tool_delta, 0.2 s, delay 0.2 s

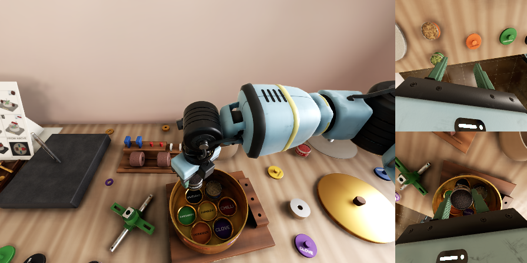R -12 412 247, -10 99 10, 75 1 66, 48. L -692 419 71, 1 100 0, 93 -1 -37, 62. Base. Head 0 44. Camera 554, 0 69 72, 100 0 0

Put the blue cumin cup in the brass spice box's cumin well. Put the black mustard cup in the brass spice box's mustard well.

R500500499500500500491 L449429533501500500500 B500500500 E500500
